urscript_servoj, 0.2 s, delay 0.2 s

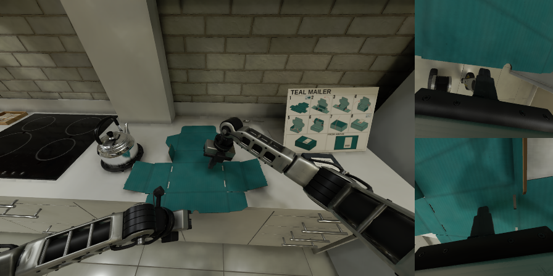R joints 52 15 -59 77 -118 84 47, 487 -14 850, -1 31 -95, 2 -95 -31, 0. L joints 19 44 -66 129 -153 67 77, 285 67 800, 25 -39 -89, 2 -91 41, 0. Torso joints 443. Base. Head 0 41. Camera 124 0 1324, 75 0 -66, 0 -100 0
servoj([0.9058, 0.2635, -1.0210, 1.3354, -2.0611, 1.4665, 0.8215]) # right
rq_move(255) # right
servoj([0.3230, 0.7761, -1.1465, 2.2496, -2.6689, 1.1611, 1.3430]) # left
rq_move(255) # left
set_torso([0.443])
set_base([0.000, 0.000, 0.0000])
set_head([-0.0001, 0.7207])

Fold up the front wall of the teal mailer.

servoj([0.8929, 0.2594, -1.0287, 1.3102, -2.0689, 1.4408, 0.8032]) # right
rq_move(254) # right
servoj([0.3428, 0.7659, -1.1371, 2.2137, -2.6390, 1.1499, 1.3207]) # left
rq_move(254) # left
set_base([0.000, 0.000, -0.0001])
